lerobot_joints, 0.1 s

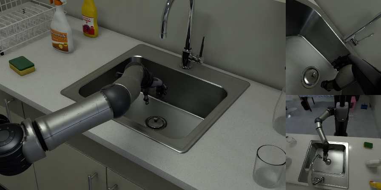R joints 104 28 58 65 -105 -43 59, 696 -147 880, 9 -1 -100, 99 -12 9, 51, tips 13 8 105, 17 71 105, 3 71 105, -10 71 102. Torso joints 705. Camera -307 -808 1716, 67 47 -57, 59 -81 3
{"j1.pos": 103.5, "j2.pos": 27.6, "j3.pos": 58.1, "j4.pos": 65.4, "j5.pos": -104.9, "j6.pos": -43.3, "j7.pos": 58.7, "grip.pos": 63, "thumb_x.pos": 12.6, "thumb_y.pos": 7.7, "thumb_z.pos": 104.7, "index_x.pos": 17.2, "index_y.pos": 71.1, "index_z.pos": 105.1, "middle_x.pos": 3.4, "middle_y.pos": 70.5, "middle_z.pos": 105.1, "ring_x.pos": -10.5, "ring_y.pos": 70.9, "ring_z.pos": 102.4, "t1.pos": 705.4}

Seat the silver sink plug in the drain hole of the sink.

{"j1.pos": 111.9, "j2.pos": 32.8, "j3.pos": 57.6, "j4.pos": 76.5, "j5.pos": -104.0, "j6.pos": -48.7, "j7.pos": 60.7, "grip.pos": 63, "thumb_x.pos": 12.7, "thumb_y.pos": 7.7, "thumb_z.pos": 104.7, "index_x.pos": 17.2, "index_y.pos": 70.2, "index_z.pos": 105.1, "middle_x.pos": 3.7, "middle_y.pos": 70.4, "middle_z.pos": 105.1, "ring_x.pos": -10.4, "ring_y.pos": 71.1, "ring_z.pos": 102.4, "t1.pos": 705.0}
